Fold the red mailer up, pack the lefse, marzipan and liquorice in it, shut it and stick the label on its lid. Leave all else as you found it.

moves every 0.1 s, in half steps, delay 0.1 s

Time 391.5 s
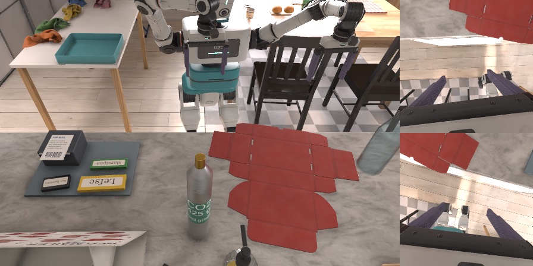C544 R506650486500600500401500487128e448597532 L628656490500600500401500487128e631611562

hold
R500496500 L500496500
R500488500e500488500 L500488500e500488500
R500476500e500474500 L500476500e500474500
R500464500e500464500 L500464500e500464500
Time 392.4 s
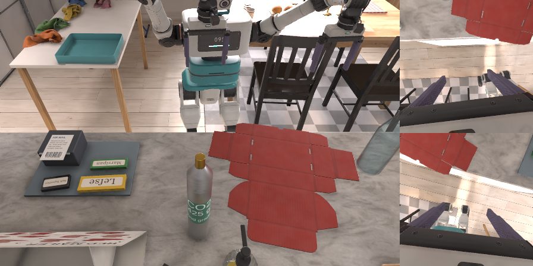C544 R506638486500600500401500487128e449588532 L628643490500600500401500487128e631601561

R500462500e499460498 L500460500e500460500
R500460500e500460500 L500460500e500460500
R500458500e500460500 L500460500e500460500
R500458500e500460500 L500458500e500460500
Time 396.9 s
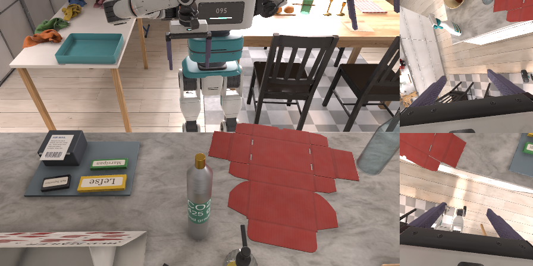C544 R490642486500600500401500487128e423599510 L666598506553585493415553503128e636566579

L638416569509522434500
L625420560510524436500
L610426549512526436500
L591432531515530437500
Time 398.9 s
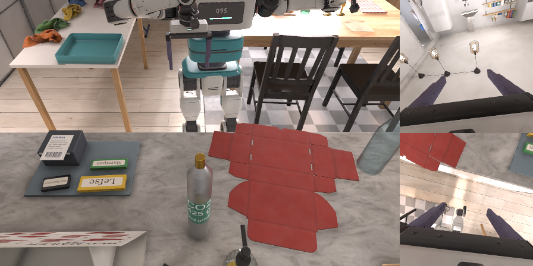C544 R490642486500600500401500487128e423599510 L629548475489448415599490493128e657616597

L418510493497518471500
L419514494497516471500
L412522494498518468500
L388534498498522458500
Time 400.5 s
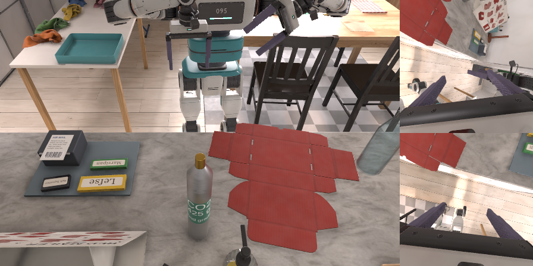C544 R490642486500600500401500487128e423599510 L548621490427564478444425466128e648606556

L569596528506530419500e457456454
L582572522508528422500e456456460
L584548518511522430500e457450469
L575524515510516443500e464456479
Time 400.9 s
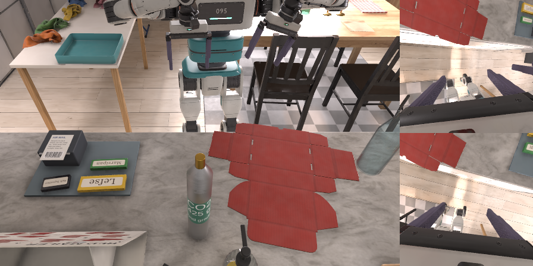C544 R490642486500600500401500487128e423599510 L564640495473596495406472481128e639596546

L560508510507510457500
L536502507504506473500
hold
hold
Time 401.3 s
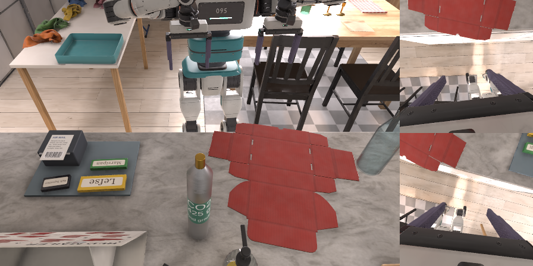C544 R490642486500600500401500487128e423599510 L574642497500600500401500487128e633590542

hold
B504500499
B514500497
L501502497 B527500494
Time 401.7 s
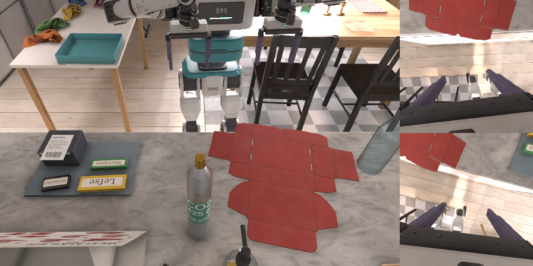C544 R490642485500600500401500487128e423599509 L574642496500600500401500487128e633589542

B539500491
B549499489
B557499487
B561499486
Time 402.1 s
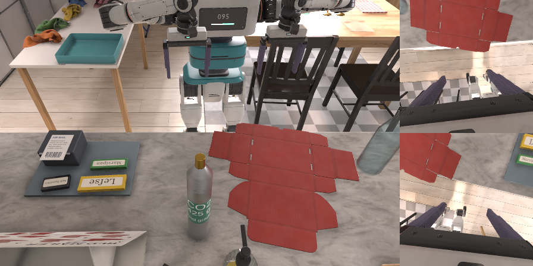C544 R489642467500600500401500490128e423599496 L573642476500600500401500490128e633589523

B563499486
B562499486
B558500487
B552500488
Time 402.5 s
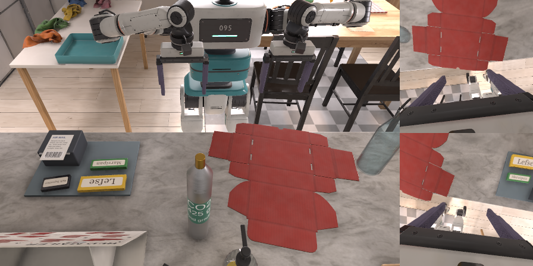C544 R486642441500600500400500494128e422599473 L571642446500600500400500494128e633589491

B544500490
B533499493
B521500495
B509500498
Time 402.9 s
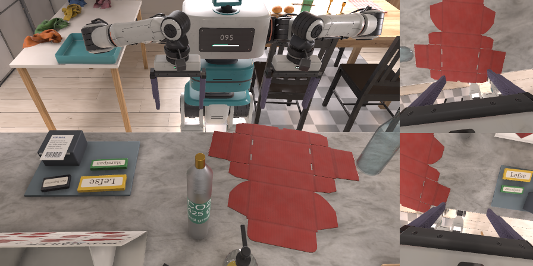C544 R484643424500600500400500497128e420599456 L569642427500600500400500497128e632589468

hold
hold
hold
hold
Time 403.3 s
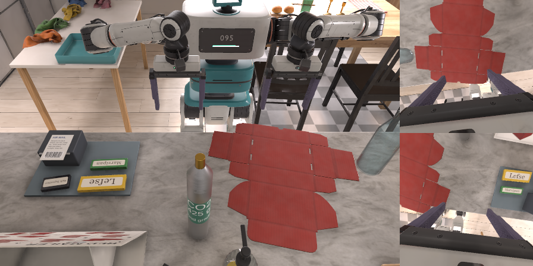C544 R484642424500600500400500497128e420599454 L569642426500600500400500497128e632589465

hold
hold
R522510504502516499460e509484499 L508512497501502502460
R548522506505534497460e523478492 L517526493502504503460
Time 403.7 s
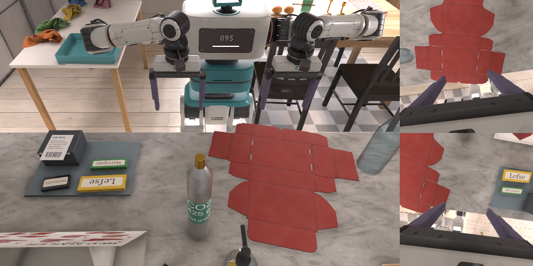C544 R485643424500600500400500499128e420599454 L569642426499600500400499498128e632589465

R576534509507552496460 L531542489504506502460
R594544511508566494460 L536550485505508504500
R602550511510572493460 L538554484504510507500
R605548509509572492460 L538556484503510505500
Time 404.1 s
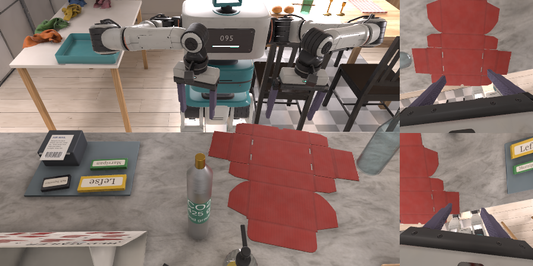C544 R502651426504600505408502540088e428597450 L576652423496600503400496503128e636595466

R605548509509572492460 L540556485503510505500
R607548508509574492460 L538554484503510505500
R605548506509574492460 L538556484505508504460
R604546504509574492500 L536556485505508504460e512522507
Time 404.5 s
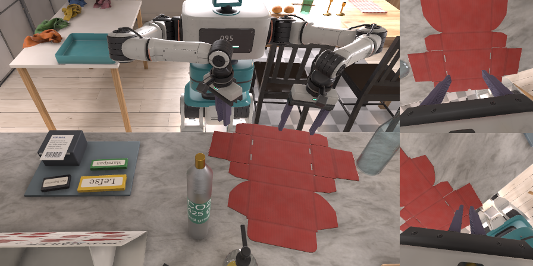C544 R525662428513599507443501582008e442599443 L584664420493599507401492510085e641603469

R603548503510574491500 L530560487503510505460
R601550499508572490500 L520562487503510505460
R590560495508570490500 L507564488503508505462
R574574489507562493500 L494566492503508505500
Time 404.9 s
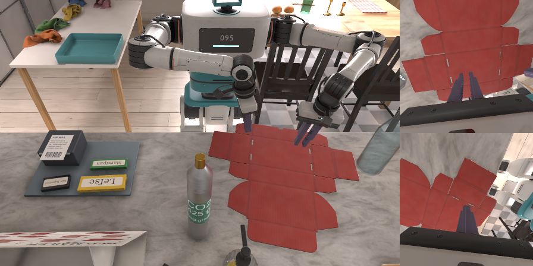C544 R547673429521598505495496600000e457603440 L590678417489599511402488517007e643609469

R552588484504538495500 L486566493
R531592482 L481562493
R513568487 L488546496
R504538495 L494530499
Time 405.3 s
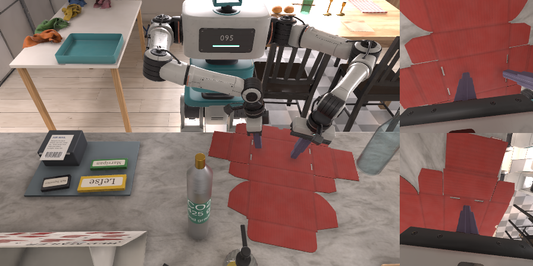C544 R557691426524597503518493598000e467612438 L587692416488598513403486519000e641615466

R500520500 L498520501
R499518498 L497518499500500500500
R488518493500496500500 L491518497506498501500
R477518487501492502500e492510498 L479516495510494501500e477502477
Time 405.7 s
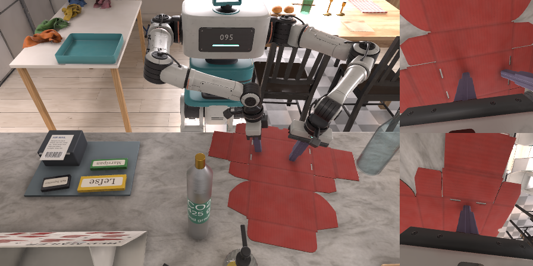C544 R557694425526597501517494598000e468615438 L587694415489599512403486519000e640617465

R457520476502490503500 L462516490516492502500e462500465
R440520468501488502500 L448516487519490504500e453510459
R435520464501486502500 L443516488519488504500
R435520464501484504500 L443516490519488504500
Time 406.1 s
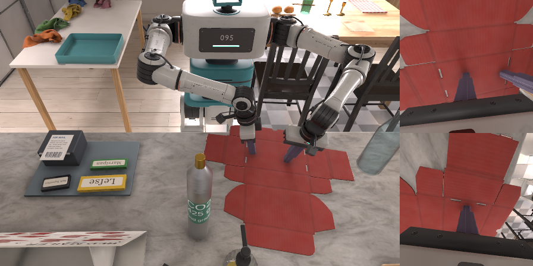C544 R550693421527596504509493599000e462615438 L580694413487597522402484510000e633616459

R437520463501484504500 L443516490521488505500
R438520465501486504500 L444516489521490505500
R449520471501490504500 L454516492517492503500
R462518480501492504500 L466516496511494502500
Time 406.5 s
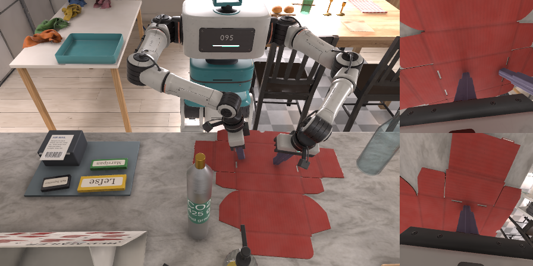C544 R539694415526596507498493600000e454617438 L570693410483593534402482500000e622619451

R475508488 L478516500
R484494498 L488518501502500503500
R492474539499500510500 L494526502
R504460584500500517500 L494532502
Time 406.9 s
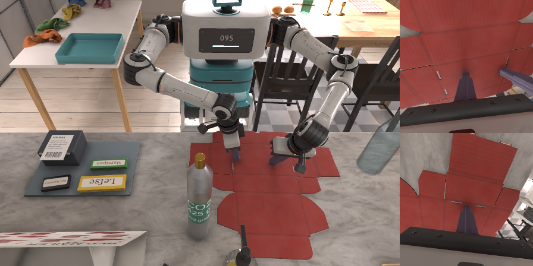C544 R535692415524597508496493600000e451617439 L567693410482591537402482497000e617620449

R517472607499500520500 L494534502
R528494609501500519500
R532508609502500521500
R533514603501500519500e580480501
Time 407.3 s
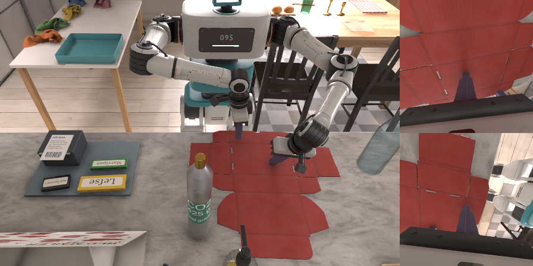C544 R540688439510599506497494600000e457608439 L567693410482591537402481497000e617620449

R526518579502500513500e565486504
R515518548501500509500e546500503
R506514520e520504501
R502506503503500501500
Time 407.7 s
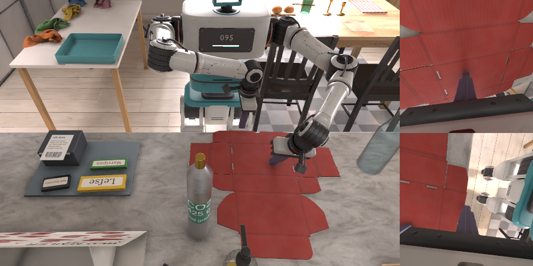C544 R544691455500600506497494600000e472605439 L567693410482591537402481497000e617620449

hold
hold
hold
hold
R500502493
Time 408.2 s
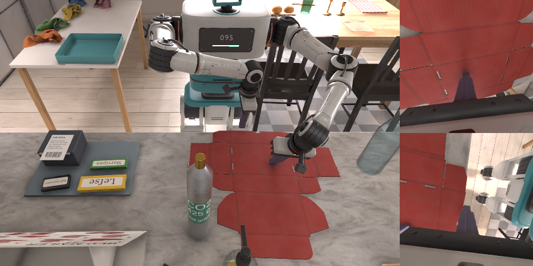C544 R544691455500600507497493600000e472606439 L567693410482591537402481497000e617620449

R500504493
hold
hold
hold
R504500499 L495524503
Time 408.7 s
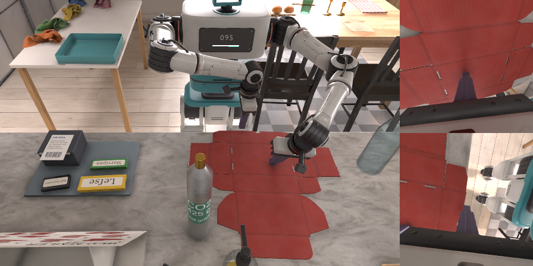C544 R544691455500600507497493600000e472606439 L567693410482591537402481497000e617620449

R508500502500502500500 L497516509
R512500507500504500500 L498514518
R513500513500504500500 L496514527
R516498516500504500500 L498516523
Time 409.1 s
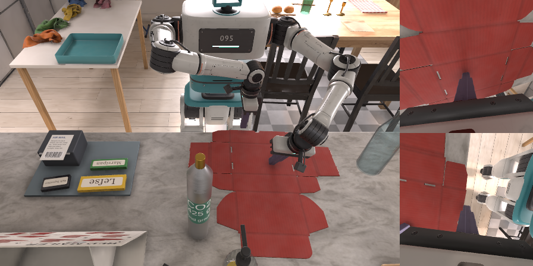C544 R546691456500600507499493600000e474606440 L567693411481592536402481497000e619620449

R516498513500506500500 L501518512
R513500508 L501524504
R508500504 L501530502
R504502502 L501532502
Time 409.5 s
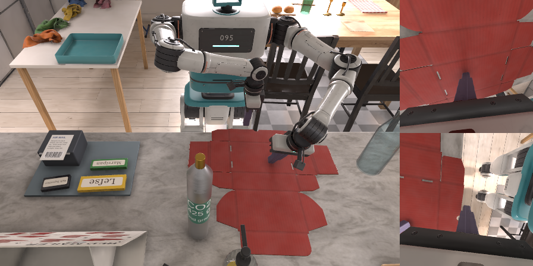C544 R549691459500600506502494600000e477605440 L566693412481591536402481497000e620620450

hold
hold
hold
R497516495
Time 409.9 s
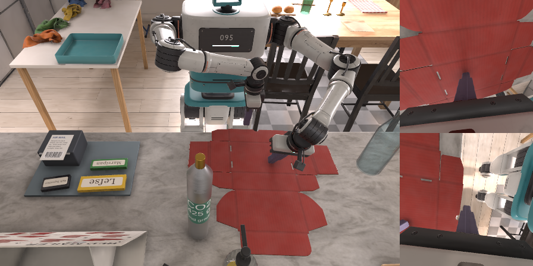C544 R549691459500600506502494600000e478605440 L566693412481591536402480497000e620620450

R494530494503502501500
R496526491
R499516488500500500500
R500508483
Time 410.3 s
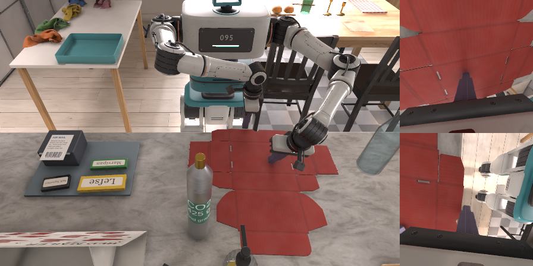C544 R548695458500600507503493600000e477608440 L566693412481591537402480497000e619620450

R500502478
R499494481
R499486481
R501478480 L502532503
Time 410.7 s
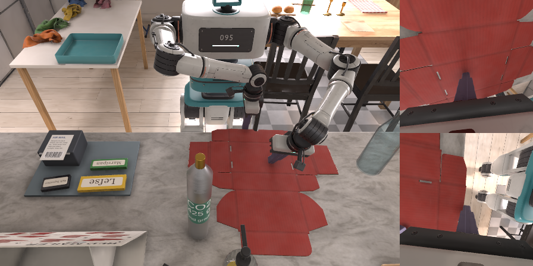C544 R548695457500600508502492600000e477609440 L566693412481591536402480497000e619620450

R502472477
R503462472
R503456464494502499500
R501454451487502495500
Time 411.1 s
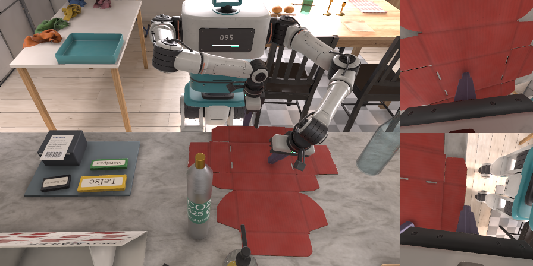C544 R548688455500600508502492600000e476606440 L566693412481591536402480497000e620620450

R501460441483502492500
R502470431479502490500
R500484425474502491500
R501502422472504490500
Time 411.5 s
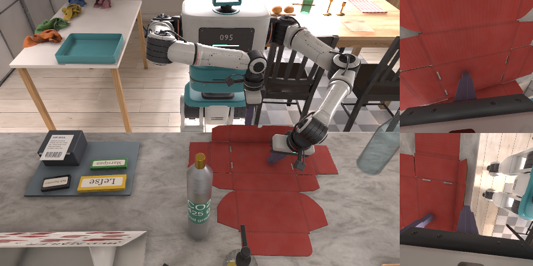C544 R548679444506600496503504600000e471600441 L566693412481591536402480497000e620620450

R500516428473504492500
R499526433473504492500
R499536441474502493500
R498544451479502497500
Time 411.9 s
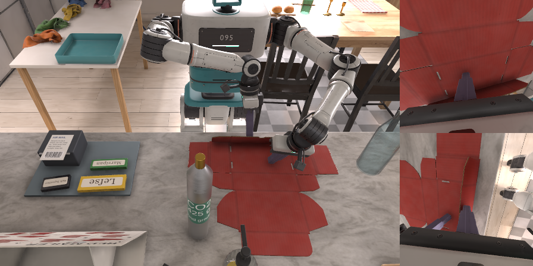C544 R548682431512596476506523597000e468598441 L566693412481591536402480497000e620620450

R499550460483504500500
R499550469486504500500e521514498
R499556474489502502500e518516498
R499558477
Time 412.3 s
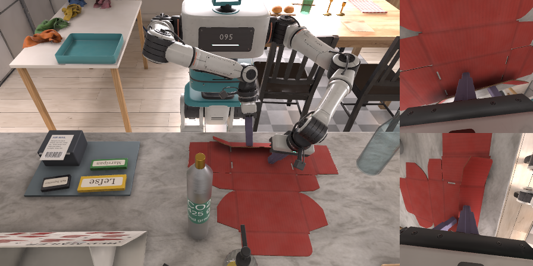C544 R548688426513592463508536593000e470599441 L566693412481592535402481497000e620620450

R498560479
R499560481504500499500
R498558482
hold
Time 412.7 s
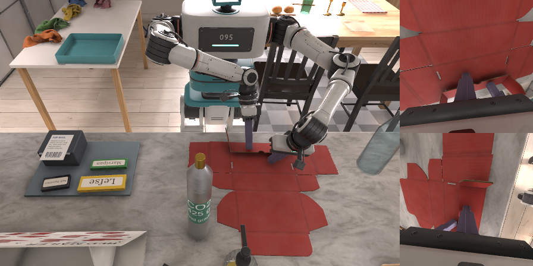C544 R548690424511591461508538592000e472600441 L566693412481592535402480497000e620621450

hold
hold
hold
R499544488
hold
hold
R498546489
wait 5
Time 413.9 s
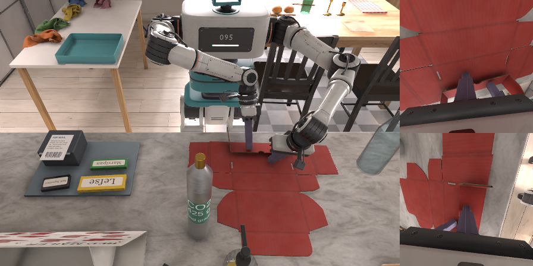C544 R548690424512591461508539592000e472600440 L566693412481592535402481497000e620621450

R498548489
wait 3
R497536499508496502500
R495520511512494507500
R493498529517492510500
R489476548521488513500
R489464558518486512500
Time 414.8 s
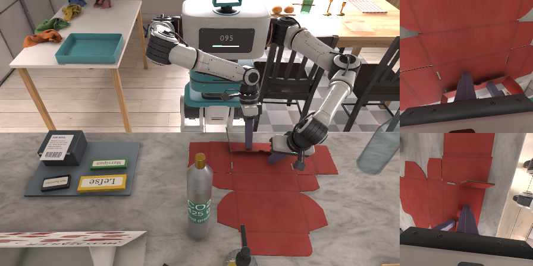C544 R547690427509594466503533594000e472599441 L566693412480591536402480497000e620621450

R485470563517488515500
R481488566517488515500
R476508564517488515500
R461526550517488515500
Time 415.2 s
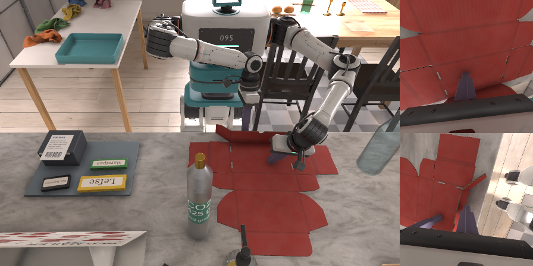C544 R544683441502598479491521597000e472595442 L566693412481591536402480497000e620621450

R449538532517488515500
R442544510519488514500
R439544495515486512500
R439530481500472507500e458500499
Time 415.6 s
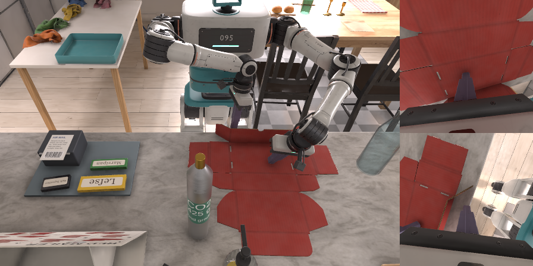C544 R533690449492599491480507598000e469600440 L566693412481591536402480497000e620621450

R442512471487456502500
R453498459483450492500
R466494443487448485500
R484496434498448482500
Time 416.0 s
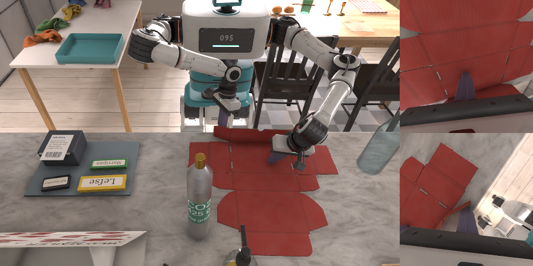C544 R521693444496598483453513587000e456598441 L566693412480591536402480497000e620621450

R504496430505448482500
R522500437512448485500
R535504445517446486500
R545506460519448489500
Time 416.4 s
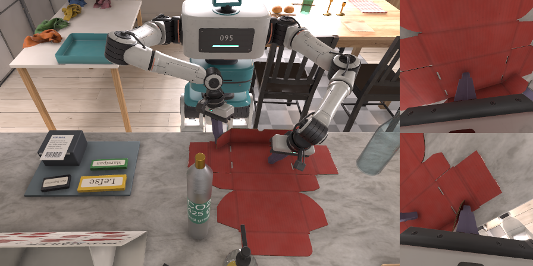C544 R521692430515598487425520563000e440603443 L566693412481591536402480497000e620621450

R553506471516450492500
R558506490512450489500
R558504504510454486500
R550504517502458489500
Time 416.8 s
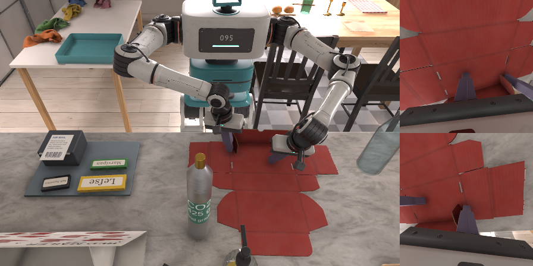C544 R532692425524597508408520533000e446612440 L566693412481591536402480497000e620621450

R541504525496464493500
R530502526496476498500e524496496
R516502520497486502500
R507504510
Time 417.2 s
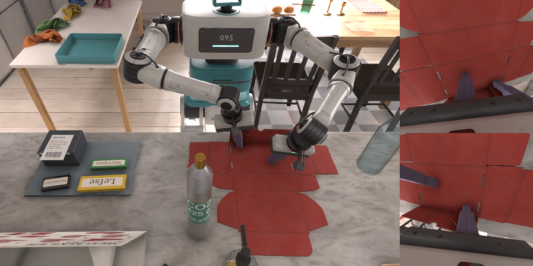C544 R540692430526596515403525508000e452615439 L566693412481591536402480497000e620620450

R502504499500498500500
R502502484501498494500
R501502466502500492500
R499502448501500490500
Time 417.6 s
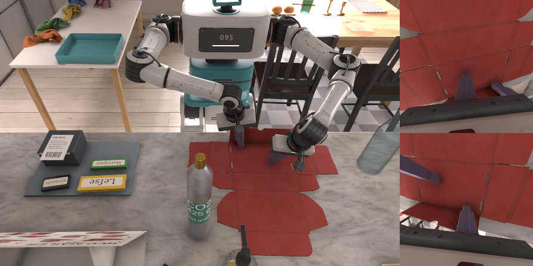C544 R542692430526596514403525504000e453614439 L566693412481591536402480497000e620620450

R498502436499500488500 L505528504
R500500435499500488500 L512512504
R501498441499500491500 L525486505501496497500
R511496466492502498500 L542450513499478491500
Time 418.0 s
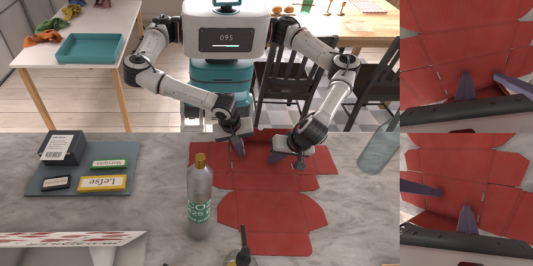C544 R541692418534593515406533504000e451619439 L567693412481591536402480497000e620620450

R519494492482504505500 L549418522497456485500e566444545
R514504503484502506500 L547414545495436479500e584440567
R503518501 L545426566494424477540e590450584
R500532500 L540442581495418475540e583462591
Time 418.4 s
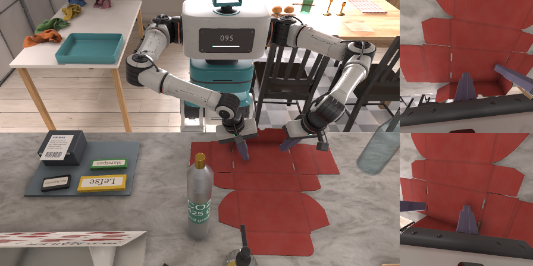C544 R544692414533594506406533502000e453617439 L576679418480594528406490468000e634611460

R500534500 L535458592495416475540e569468591
R500532500 L531482600495418475540
R500532500 L527504600496418476540
L520516595497424478540
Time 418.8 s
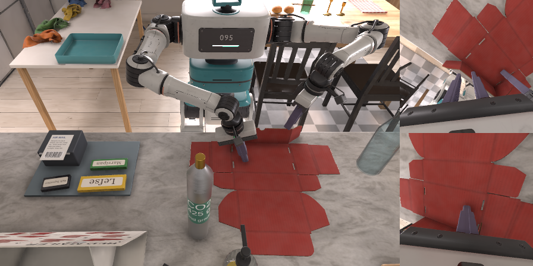C544 R544694414533594505406533502000e453618439 L584669438487598511442501419040e650604480

L517518585498432479500
L515514565499448484500
L510510544499464488500
L506508520501480494500
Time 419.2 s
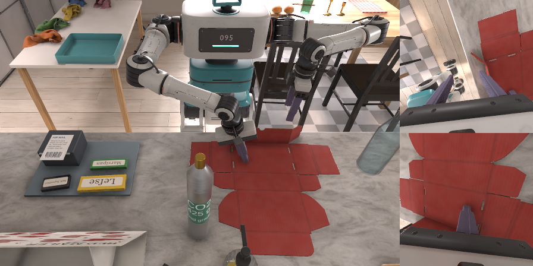C544 R544694414533594505406533502000e453618439 L588672457498600503489503401080e655605490

L503504505
hold
hold
hold
hold
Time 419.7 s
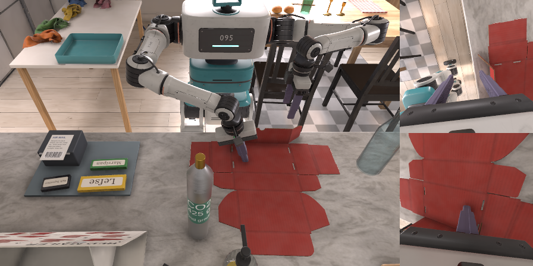C544 R544694414533594505406533502000e453618439 L588673460500600503498503400080e656605491

L501504494
L503504493
hold
hold
hold
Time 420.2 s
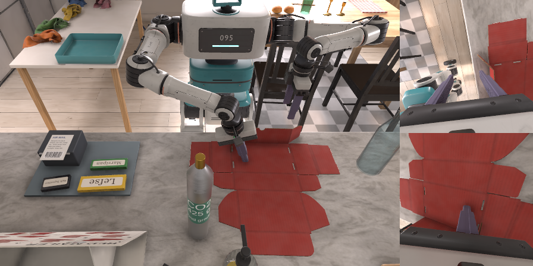C544 R544694414533594505406533502000e453618439 L588673460500600503498503400080e656605491

L504518495
L506536494
L508554494e504514502
L510566493e504516502
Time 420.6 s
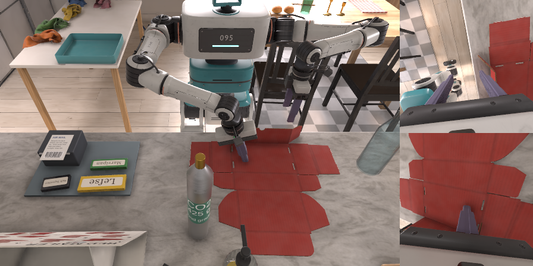C544 R544694414533594505406533502000e453618439 L589678459500600503498503400080e656607491

L511572495500498500500e503518501
L514568493
L533542478488500501500
L552514460478500500500
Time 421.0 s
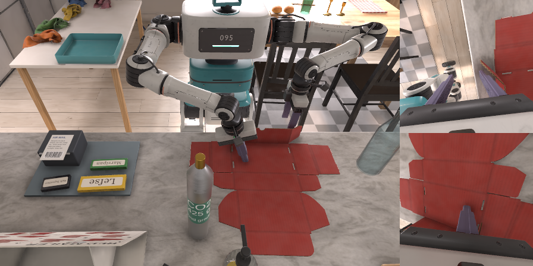C544 R544694414533594505406533502000e453618439 L592692458500600502498502400080e656611491

L548498446478500500500
L530496434485500503500
L510496433493500512500
L494496437499500520500
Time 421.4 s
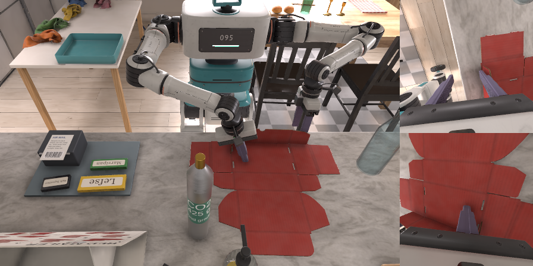C544 R544694414533594505406533502000e453618439 L600692446498599489498489401080e660614501

L476498444505500525500
L461500449512502528500
L448502463516502528500
L442500474515502526460e484494455
